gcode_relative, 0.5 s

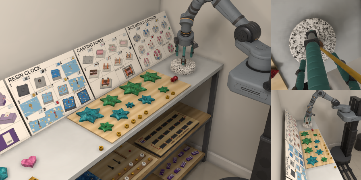R 611 -192 89, 15 -26 -96, 47 -83 30, 88. Base. Camera -422 1563 1075, 54 -66 -52, -77 -63 1

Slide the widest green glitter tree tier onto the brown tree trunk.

G91 G1 X-22.3 Y49.6 Z21.1 A0.3 B0.5 C3.1 S128.0
